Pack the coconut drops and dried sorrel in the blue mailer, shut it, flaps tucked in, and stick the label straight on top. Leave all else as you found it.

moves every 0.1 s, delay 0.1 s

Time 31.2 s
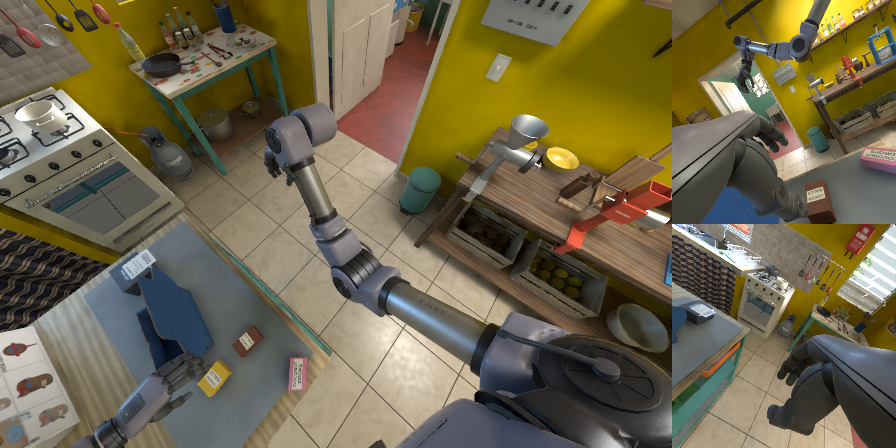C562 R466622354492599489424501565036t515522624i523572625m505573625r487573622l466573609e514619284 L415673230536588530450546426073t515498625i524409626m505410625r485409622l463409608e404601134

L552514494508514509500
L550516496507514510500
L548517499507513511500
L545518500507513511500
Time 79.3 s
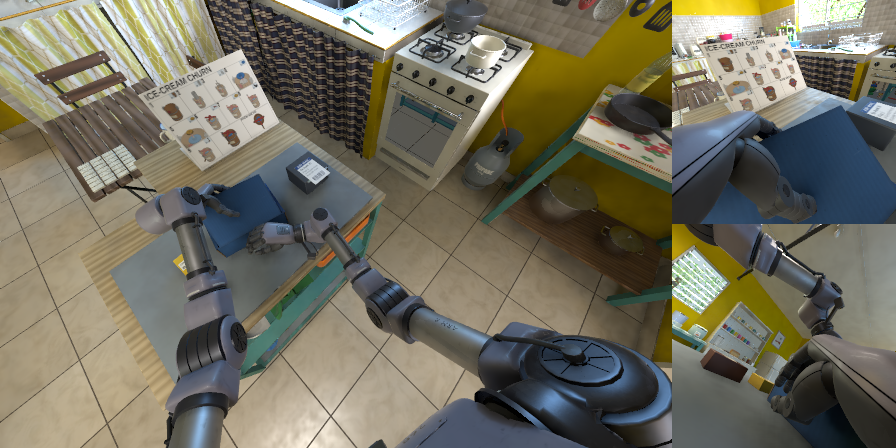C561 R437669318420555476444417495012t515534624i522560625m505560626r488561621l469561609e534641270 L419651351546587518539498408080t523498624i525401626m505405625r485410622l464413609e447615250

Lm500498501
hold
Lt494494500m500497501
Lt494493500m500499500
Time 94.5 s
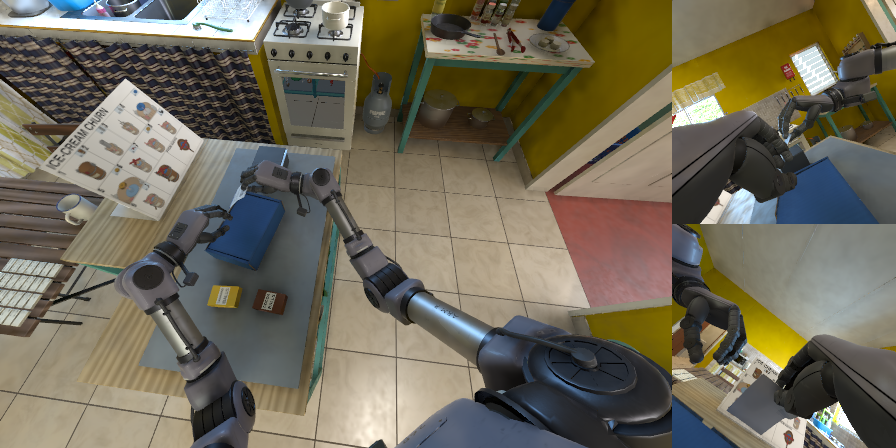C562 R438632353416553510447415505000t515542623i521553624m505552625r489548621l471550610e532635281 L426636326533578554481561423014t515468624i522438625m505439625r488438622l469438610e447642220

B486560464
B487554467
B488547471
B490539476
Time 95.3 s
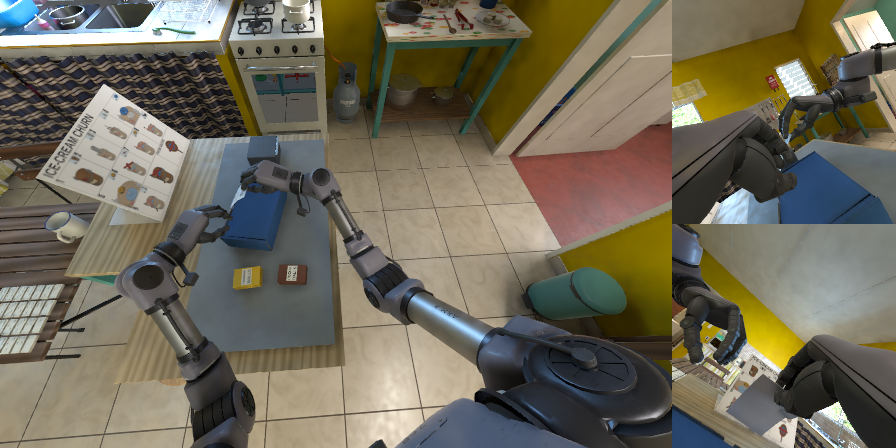C562 R438632353416553511447415505000t515542623i521553624m505552625r489548621l471550610e533635281 L426636326533578554481561423014t515468624i522438625m505439625r488438622l469438610e447642220

Rt501509497m500494497
hold
hold
hold
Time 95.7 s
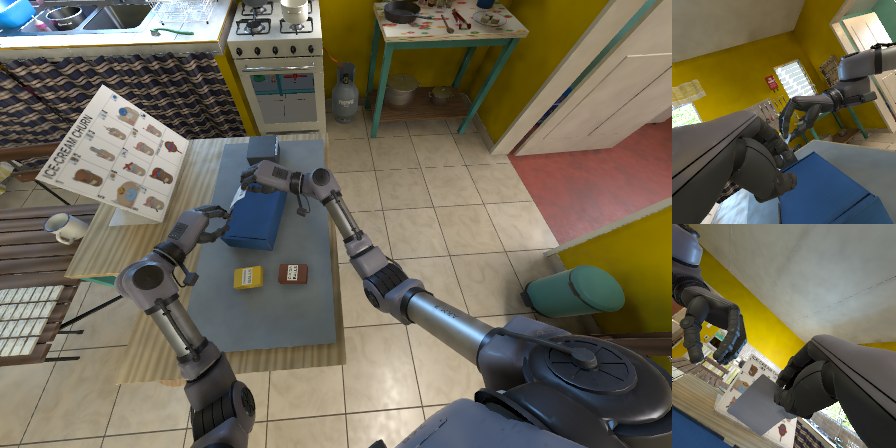C562 R438632353416553511447415505000t515541623i521553624m505552625r489548621l471550610e532635280 L426636326533578554481561423014t515468624i522438625m505439625r488438622l469438610e447642220

hold
hold
R500506499502500500500
R499511497504499500500 L500501500
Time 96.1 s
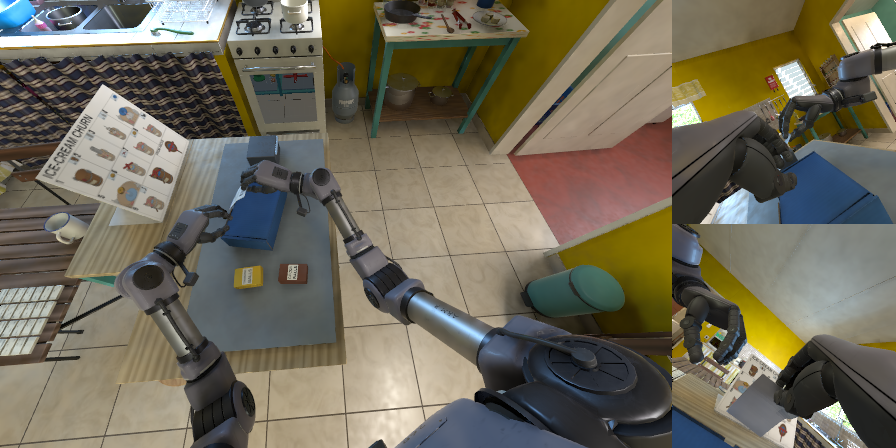C562 R438633353416553511447415505000t515541623i521553624m505552625r489548621l471550610e532635281 L426636326533578554481561423014t515468624i522438625m505439625r488438622l469438610e447642220

R500514497 L503507501501503501500
R501514499501500500500 L506513505502505501500
R503514500500500499500 L506516516501505501500
R505514500500500498500 L506516527501503501500
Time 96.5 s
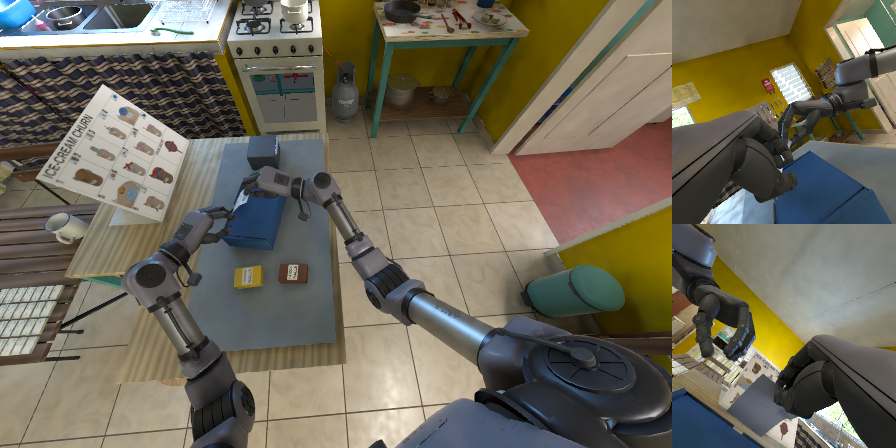C562 R438638352416553512447415501000t515541623i521553624m505552625r489548621l471550610e533636280 L428640327534577553477562425014t515468624i522438625m505439625r488438622l469438610e447642220

R508514500500500497500 L505513534
R509514499499500496500 L504511534
R509515499499500495500 L503510533
R508514499500500495500 L502510532500500500500
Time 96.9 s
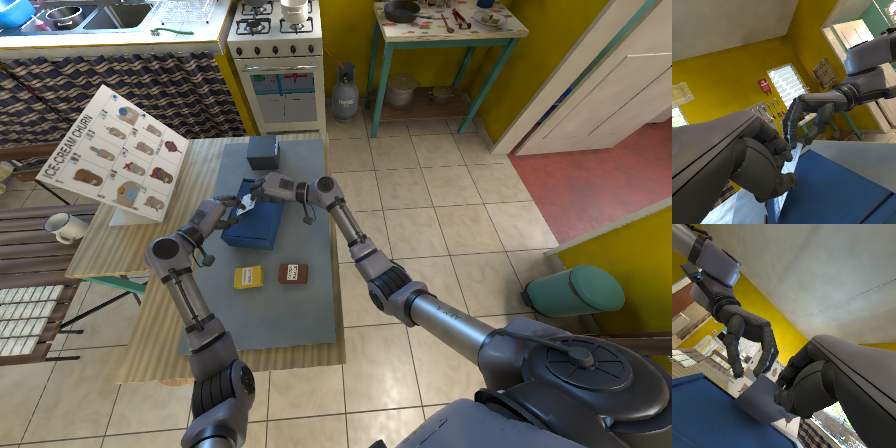C562 R441645352419557512443418502000t515541623i521553624m505552625r489548621l471550610e535637279 L430646341535577553475563426014t515468624i522438625m505439625r488438622l469438610e447636230

R506515500500500495500 L502511528
R505517499499500494500 L502513522
R504516499499500495500 L502513513
R503513499499500496500 L501512507
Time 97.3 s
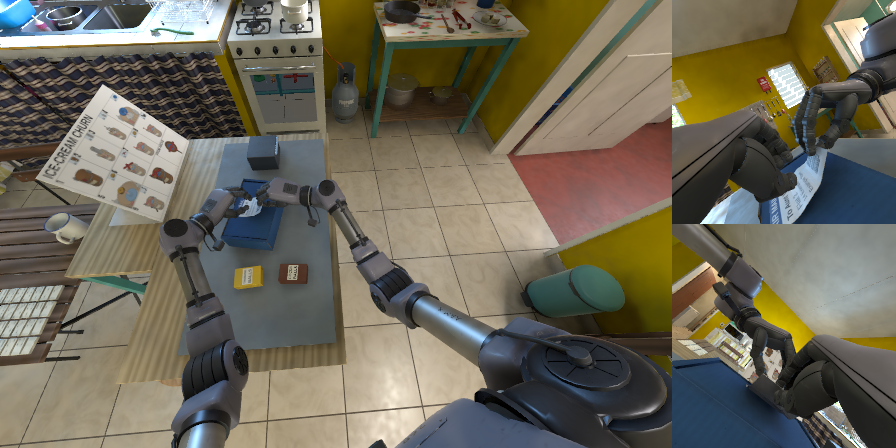C562 R444652352423563511436423503000t515541623i521553624m505552625r489548621l471550610e537638278 L431651352536577553475563426014t515468624i522438625m505439625r488438622l469438610e445627239

R502508500 L501511504
R500503500500500499500 L501510504
L502510504
L502509503
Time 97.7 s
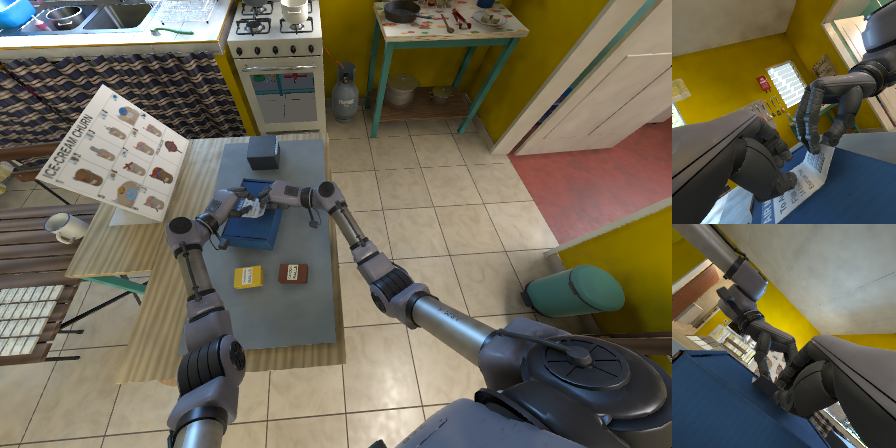C562 R445655352425566511434425503000t515541624i521552624m505551624r489550621l471550610e537639278 L432655354536577553475563426012t515466624i522438625m505439625r488438622l469438610e444625242

L502507502
Lt499506502
Ri500495499r500497499 Lt499509503
Lt498510503
Rt501508497i500497499m500497498r500498499 Lt498511503
Rt500503499i500499499m500499499r500499500 Lt497512503
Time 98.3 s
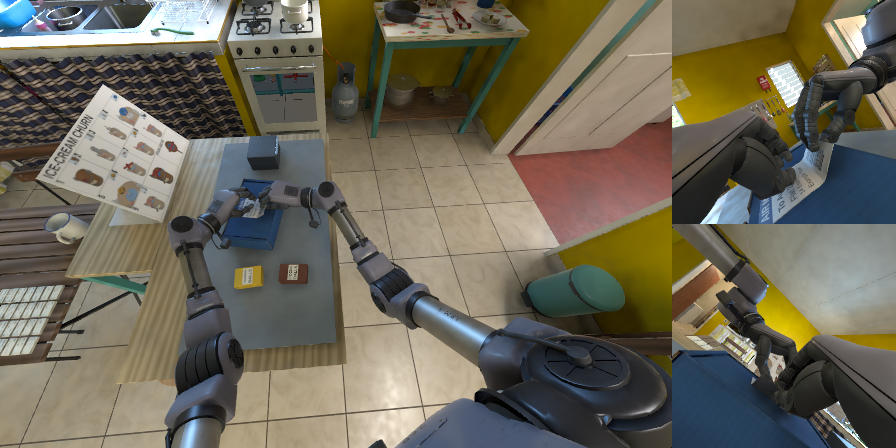C562 R445655352425566511434425503000t515540624i521552625m505551624r489550621l471550610e537639278 L432656355535577553475563426008t516462623i522438625m505439625r488438622l469438610e444623243

Rt500500499i500501499m500501500r500501500 Lt497513503
Rt500499500i500501500l500501500 Lt497514503
Ri500501500m500501500r500502500l500502500 Lt497515503
Rt500499500i500502500m500502500 Lt497516503
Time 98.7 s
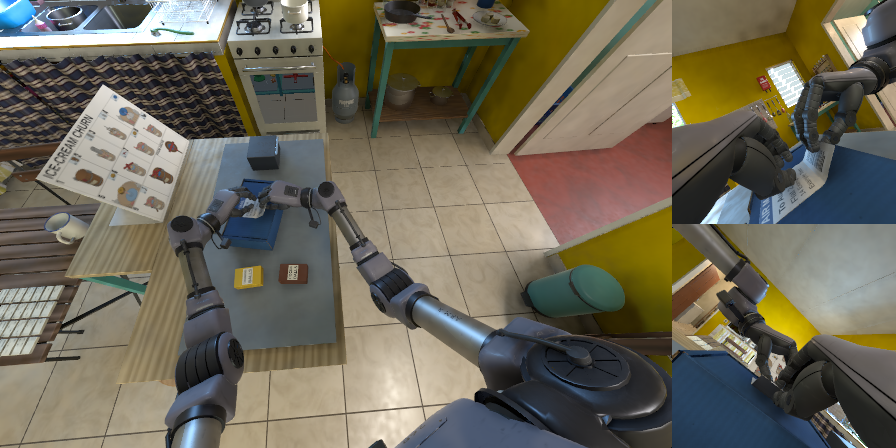C562 R445655352425566511434425503000t515539623i521553624m505552624r489550621l471550610e537639278 L432656355536577553475563426009t516463623i522438625m505439625r488438622l469438610e444623243

Rt500496500i500503500m500503500r500503500l499504500 Lt496517503
Rt500491500i501508500m500509500r499507500l499506500 Lt496518503
Rt500489501i501508501m500509501r499510500l498509500 L501507498t496518503
Rt499491501 L501507498t496519503
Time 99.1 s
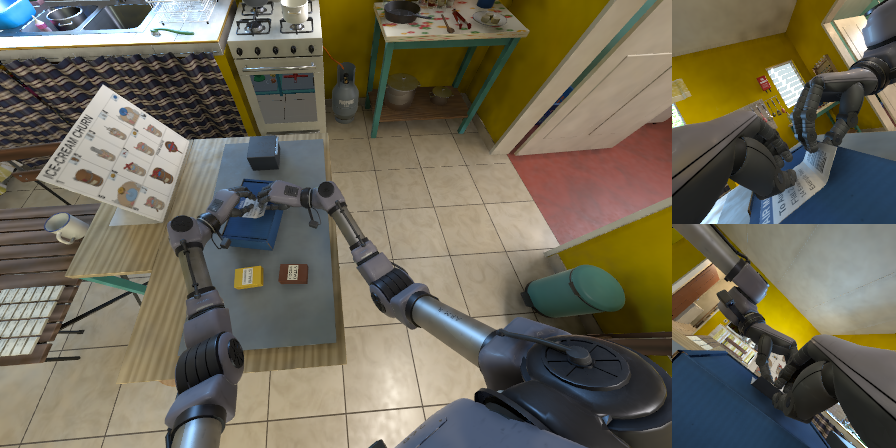C562 R445655352425566511434425503006t515536624i521557624m505556624r489554621l470554609e537639278 L432656356536577554475563426010t516464624i522438625m505439625r488438622l469438610e444623243

Rt499494501r499506500l499505500
Rt499494500l499505500 Lt495520502
hold
Rt499495501 Lt495521502
